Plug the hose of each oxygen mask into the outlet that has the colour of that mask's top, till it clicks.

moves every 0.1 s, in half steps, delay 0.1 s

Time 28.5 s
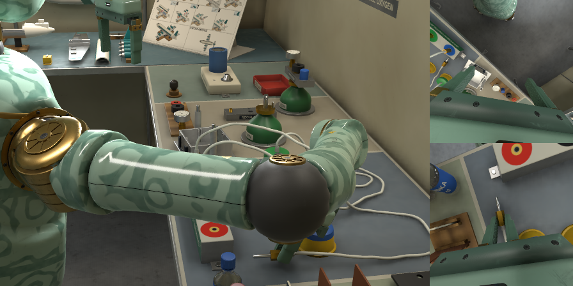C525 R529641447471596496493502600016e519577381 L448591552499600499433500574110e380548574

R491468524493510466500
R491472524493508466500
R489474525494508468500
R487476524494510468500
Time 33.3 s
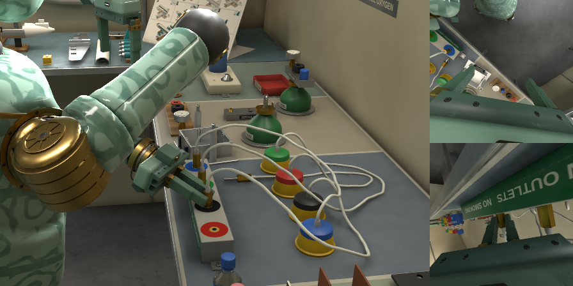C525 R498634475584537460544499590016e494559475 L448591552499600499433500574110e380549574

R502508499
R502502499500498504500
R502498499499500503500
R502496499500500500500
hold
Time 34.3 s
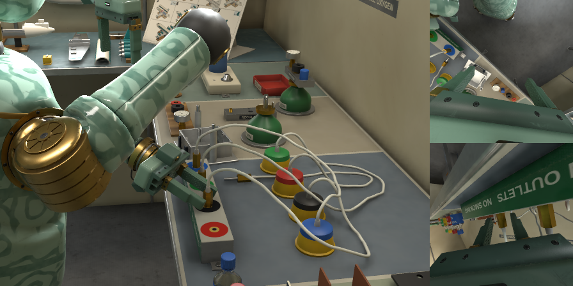C525 R498634475584537460543500590039e494558474 L448591552499600499433500574110e380548574

R496482502
R493468503502498504500e501474484
R492446506502496514500e512450459
R491428509502494523500e516430438
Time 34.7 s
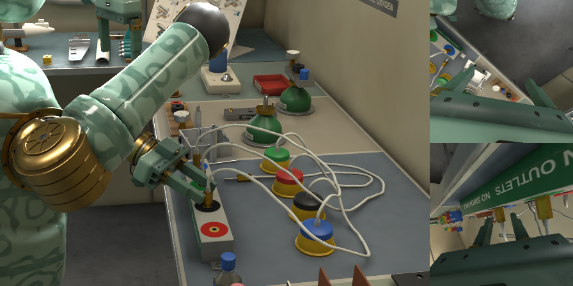C525 R497629476583540461542501591039e495552470 L448591552499600499433500574110e380548574

R495430513504492529500e523438426
R501446522506490532500
R511460533506490532500
R517470541506490532500
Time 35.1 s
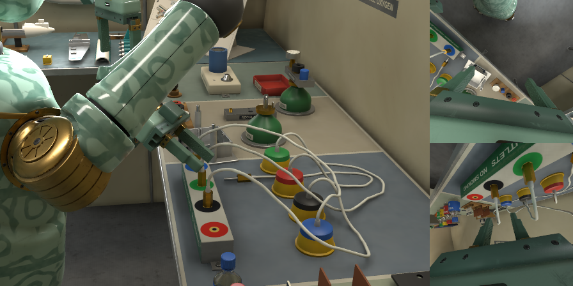C525 R497615480574559468535507593039e501541454 L448591552499600499433500574110e380548574

R519478546504490533500
R521484550504490533500
R521490552506490532500
R521494552506488532500
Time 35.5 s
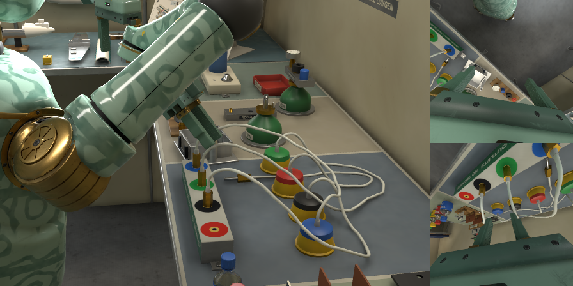C525 R501610491558578475525512596039e507542446 L448591552499600499433500574110e380548574

R522496549506488532500
R523498551506490532500
R523500551506490532500
R521500552506490532500
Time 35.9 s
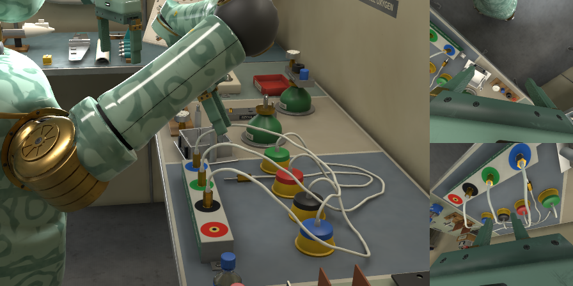C525 R506609502538591482514513598039e511548445 L448591552499600499433500574110e380548574

R521502552506490532500
R521506552506490532500
R521510552506490532500
R522512549506490532500
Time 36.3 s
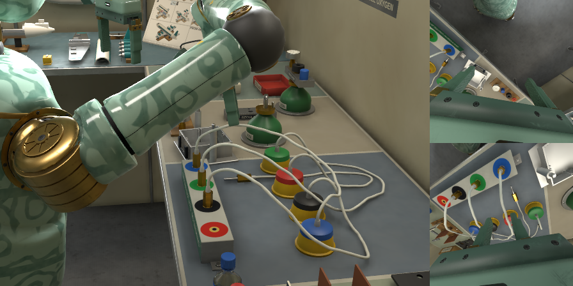C525 R511610514514598488503512599039e513555449 L448591552499600499433500574110e380548574

R521518545507490534500
R517526543507490534500
R514538535508490532500
R511550524507490530500
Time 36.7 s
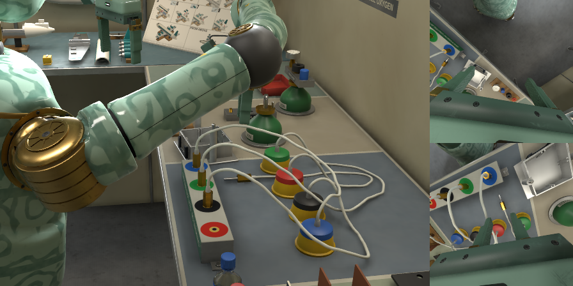C525 R515615525488599492493507599039e513564457 L448591552499600499433500574110e380548574

R506560513505490531500
R503568501505490531500
R503566483503494521500
R504556465502498510500
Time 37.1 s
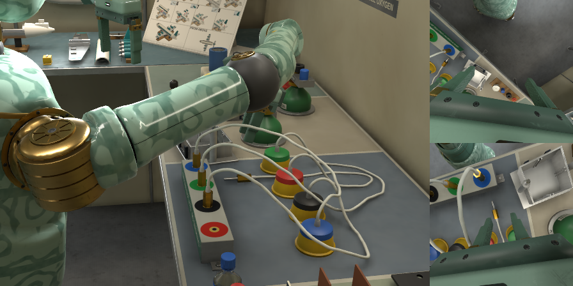C525 R516629527466594494484501599039e515576459 L448591552499600499433500574110e380548574

R503532463
R503510472
R500502485500500500500
hold
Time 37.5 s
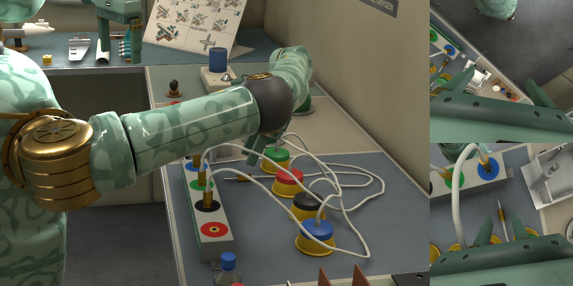C525 R517635520464593494484500599039e519579452 L448591552499600499433500574110e380548574

hold
hold
R498514501
R496532502498500501500
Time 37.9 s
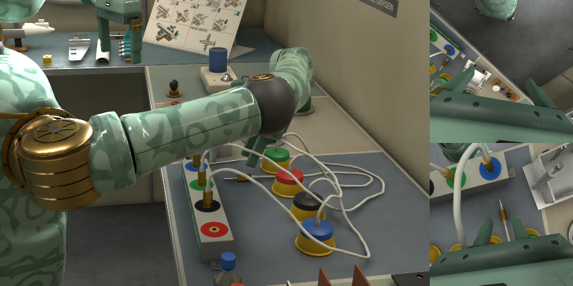C525 R517637520464593494484500599039e519579452 L448591552499600499433500574110e380548574

R496544500
R497544499
R499532498
R497520499
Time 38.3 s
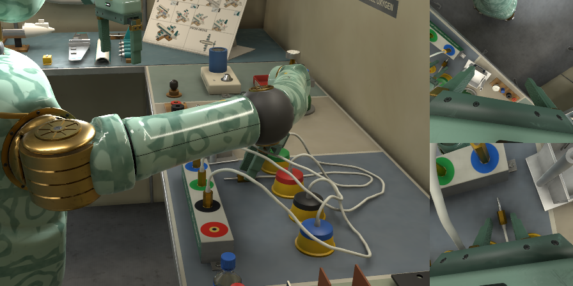C525 R517646520463593493484501599039e519585453 L448591552499600499433500574110e380548574

R498510501
R500504500
hold
hold
R499500498500500500461
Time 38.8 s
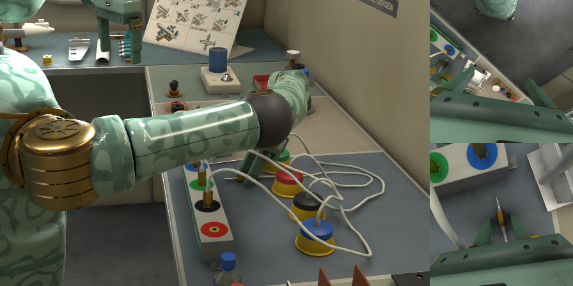C525 R516647520463593494484500599039e519585453 L448591552499600499433500574110e380548574

hold
hold
hold
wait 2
R500486500
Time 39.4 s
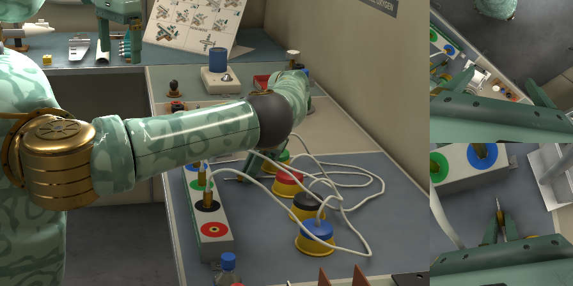C525 R516647520463593494484500599016e519585453 L448591552499600499433500574110e380548574

R500466500499500498500
R500436500499502489500
R497412499498506481500
R497408499495508476500
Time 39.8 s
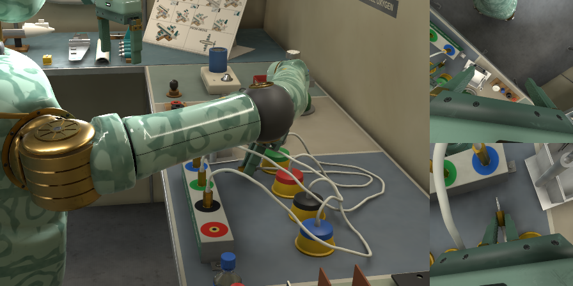C525 R517637520468595494485502599016e519577452 L448591552499600499433500574110e380548574

R499416498495510469500
R498422496496510467500
R497424493496510467500
R496426486493510466500e480444496
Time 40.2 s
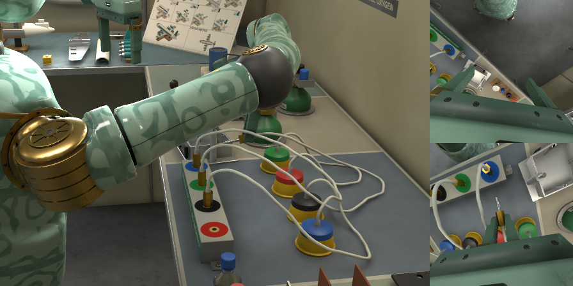C525 R517619520491599492494507600016e516562450 L448591552499600499433500574110e380548574

R493428479493510466500
R489436467494510468500
R487446453494510468500
R485460439494510468500
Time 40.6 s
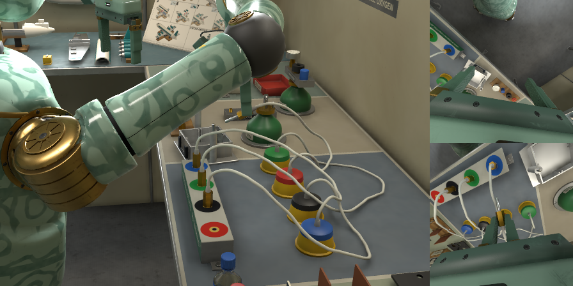C525 R515604514516598488504511599016e512550446 L448591552499600499433500574110e380548574

R482476431494510468500
R481488430493510466500
R480494428493510466500
R480500428494510468500
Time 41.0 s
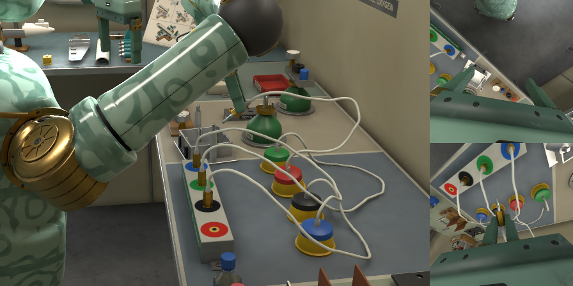C525 R512600499540590483515512598016e510541437 L448591552499600499433500574110e380548574

R481504425494510468500
R482508427494510468500
R480512428494512468500
R478514429493512466500
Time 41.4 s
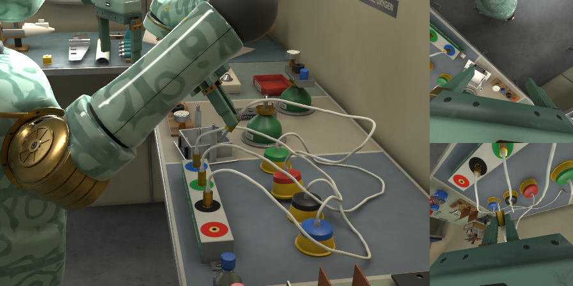C525 R508601482560576476525510596016e507536434 L448591552499600499433500574110e380548574

R480516428493512466500
R481518430494512468500
R480524432492510468500e490502540
R480534432492510468500e493520561
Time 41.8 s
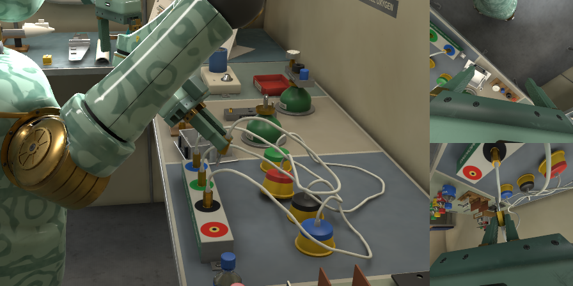C525 R504605467576557468536505593016e503534440 L448591552499600499433500574110e380548574

R482544438495510469500
R489558457495508476500e493546585
R493564479496506486500e496554577
R497550493499504494500
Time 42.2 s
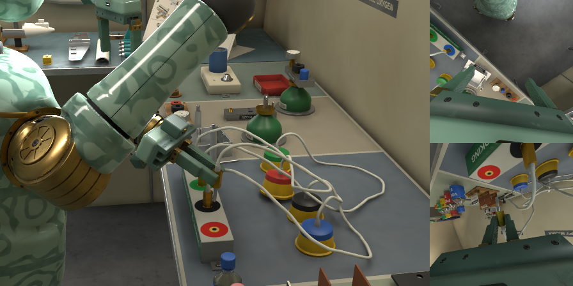C525 R502616456584539461542501591016e501544457 L448591552499600499433500574110e380548574

R499532498
R497516499
hold
hold
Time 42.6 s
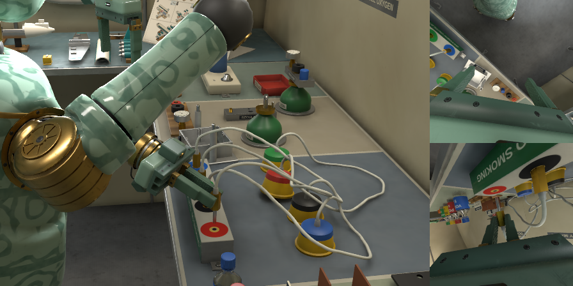C525 R501623455584538461543500590016e502549460 L448591552499600499433500574110e380548574

hold
R502504499
R504512498
R502516499
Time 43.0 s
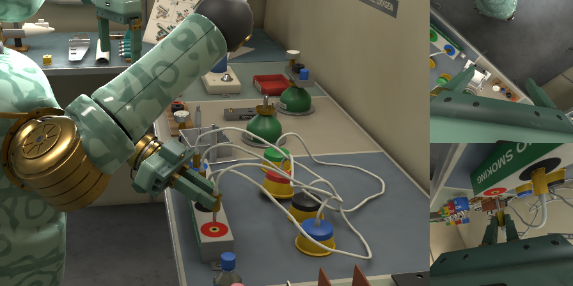C525 R502624455584538460543500590016e503550461 L448591552499600499433500574110e380548574

R500516500
R497516499
R497518499
R500518500
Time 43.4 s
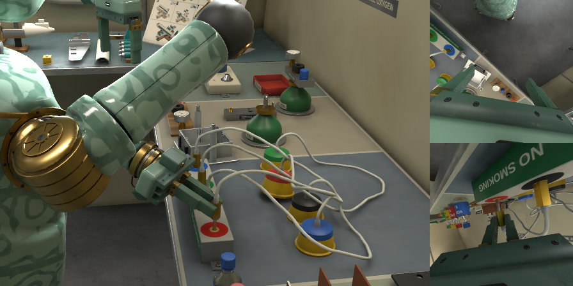C525 R502628455584538461543500590016e503554463 L448591552499600499433500574110e380548574

R500518500501500502500
R500520500502500504500
R498522501502500505500
R498522501
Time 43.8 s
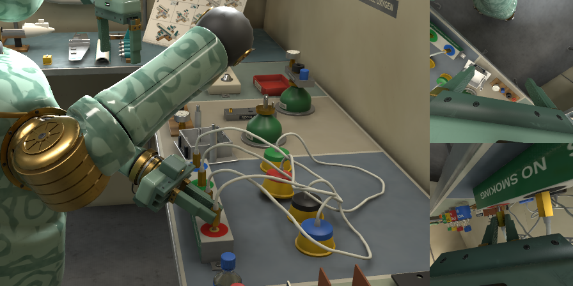C525 R502631455584537460543499590016e503556465 L448591552499600499433500574110e380548574

R498524501502498508500
R500524500
R500522500
R500520500
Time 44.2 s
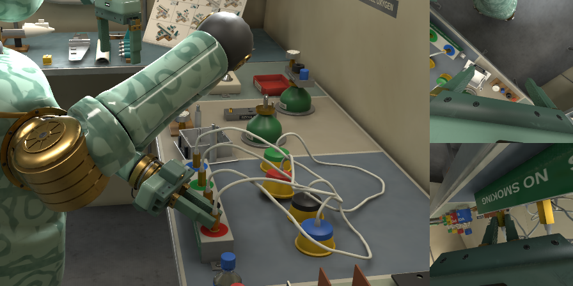C525 R502633455584538461543499590016e503559466 L448591552499600499433500574110e380548574

R500518500
R500518500
hold
hold
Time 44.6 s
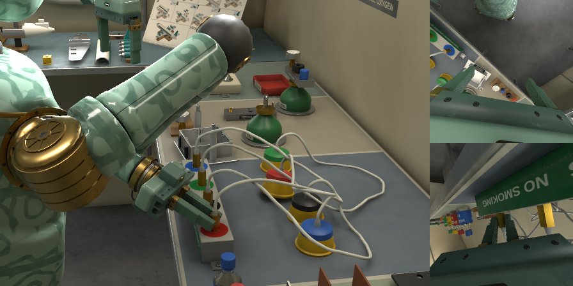C525 R501634455584537460543499590016e503559467 L448591552499600499433500574110e380548574

hold
R502508499501500506500
R502504499500500504500
R502500499501500502500
R504496498
R504496498500500500500
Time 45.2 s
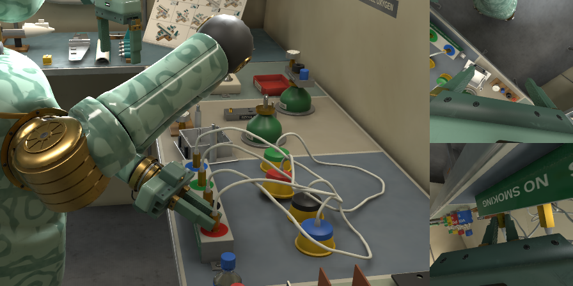C525 R501634455583538460543500590016e504559466 L448591552499600499433500574110e380548574

hold
hold
R502498499499500498523
R502500499
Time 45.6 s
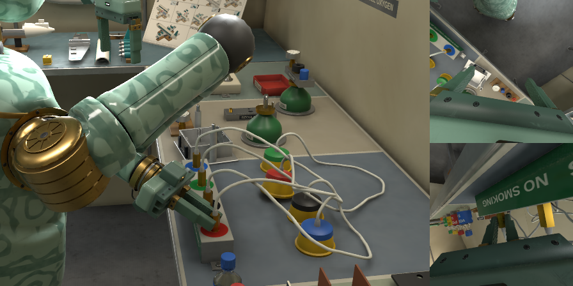C525 R502634455583538460543500590037e504559466 L448591552499600499433500574110e380548574

R502498499
R497494499
R490490502
R480482509501500502500
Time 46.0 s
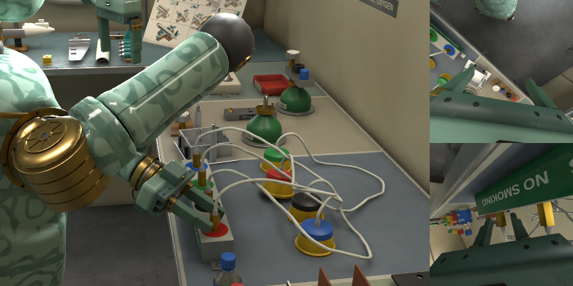C525 R501633456584538460543500590039e503558466 L448591552499600499433500574110e380548574

R466464518505500511500e497472484
R455446523508500518500e503460468
R456434520512500521500
R462430517513500523500
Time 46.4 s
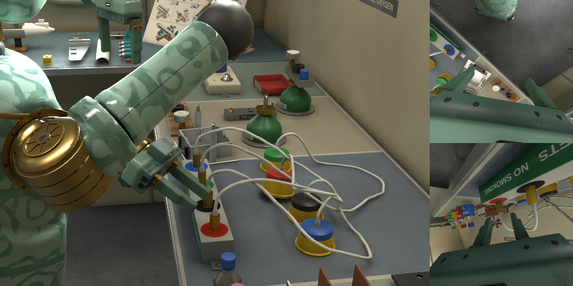C525 R492622460578550463543500590039e503549460 L448590552499600499433500574110e380548574

R473434512508500518500
R483440510505500511500
R489454505502500505500
R494470501
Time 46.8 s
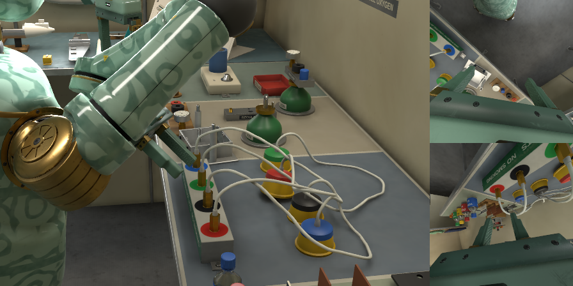C525 R488609462573559466542500591039e502539450 L448591552499600499433500574110e380548574

hold
R500496500
hold
hold
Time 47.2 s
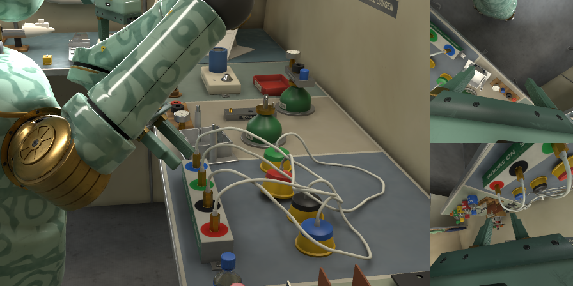C525 R487607462573559466543500590039e501538449 L448591552499600499433500574110e380548574

hold
hold
hold
hold
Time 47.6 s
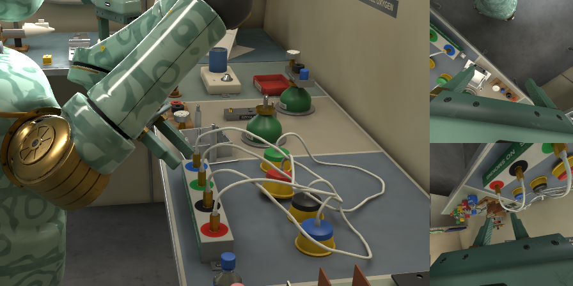C525 R487607462573559466543500590039e501538449 L448591552499600499433500574110e380548574

hold
hold
hold
hold
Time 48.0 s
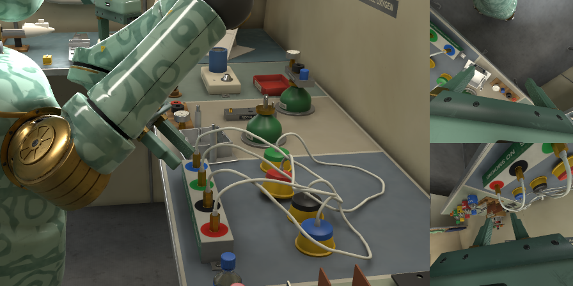C525 R487607462573559466543500590039e501538449 L448591552499600499433500574110e380548574

done
